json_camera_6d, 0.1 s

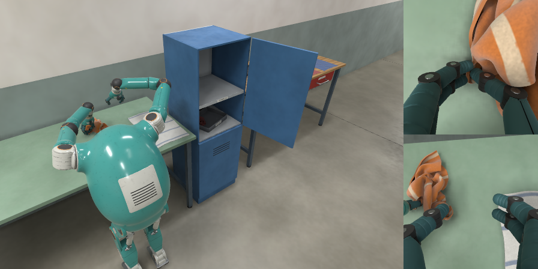R -624 -234 1855, -36 38 85, 80 -34 49, 60, tips 0 -39 146, 12 38 147, -12 38 147. L -832 -21 1894, -29 69 66, 67 -34 66, 0, tips 0 8 146, 12 -5 147, -12 -11 147. Base. Camera 1908, 0 -81 -58
{"right": {"position": [-0.624, -0.234, 1.855], "rotation": [-0.476, -0.860, 0.183, 0.801, -0.338, 0.495], "gripper": 0.060, "thumb": [0.000, -0.039, 0.146], "index": [0.012, 0.038, 0.147], "middle": [-0.012, 0.038, 0.147]}, "left": {"position": [-0.832, -0.021, 1.894], "rotation": [-0.682, -0.634, 0.364, 0.670, -0.342, 0.659], "gripper": 0.000, "thumb": [0.000, 0.008, 0.146], "index": [0.012, -0.005, 0.147], "middle": [-0.012, -0.011, 0.147]}, "base": [0.000, 0.000, 0.000]}

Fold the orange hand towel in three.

{"right": {"position": [-0.624, -0.234, 1.856], "rotation": [-0.476, -0.860, 0.184, 0.801, -0.337, 0.495], "gripper": 0.060, "thumb": [0.000, -0.039, 0.146], "index": [0.012, 0.038, 0.147], "middle": [-0.012, 0.038, 0.147]}, "left": {"position": [-0.832, -0.018, 1.896], "rotation": [-0.683, -0.633, 0.365, 0.670, -0.343, 0.659], "gripper": 0.000, "thumb": [0.000, 0.002, 0.145], "index": [0.012, 0.000, 0.147], "middle": [-0.012, -0.004, 0.147]}, "base": [0.000, 0.000, 0.000]}
